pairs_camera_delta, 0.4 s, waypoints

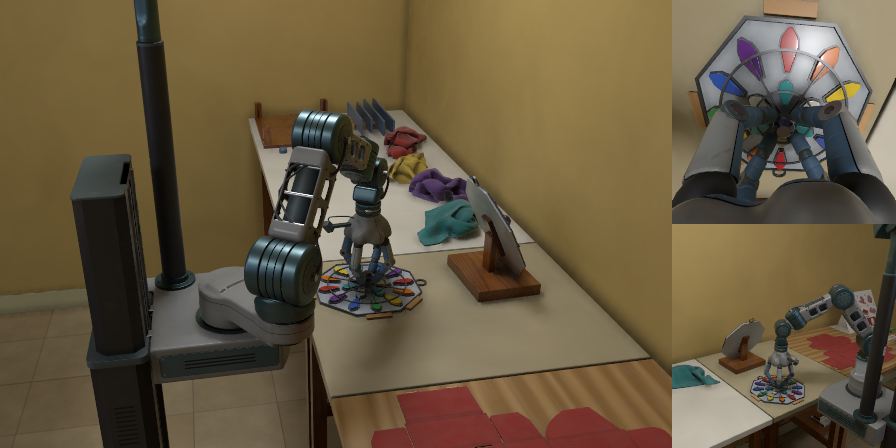R 74 117 1756, 0 91 42, 50 -36 79, 35, tips 0 -27 157, 27 0 158, 0 27 157, -27 0 158. Base. Camera 884, 0 -91 -42

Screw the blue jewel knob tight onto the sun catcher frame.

position x=+0 y=+0 z=+0 rotation rx=+0.0 ry=-49.8 rz=-22.9 thumb thumb_x=+0 thumb_y=+1 thumb_z=+0 index index_x=+0 index_y=+0 index_z=+0 middle middle_x=+0 middle_y=+0 middle_z=+0 ring ring_x=+0 ring_y=+0 ring_z=+0 | base forward=+0 left=+0 turn_left=+0.0
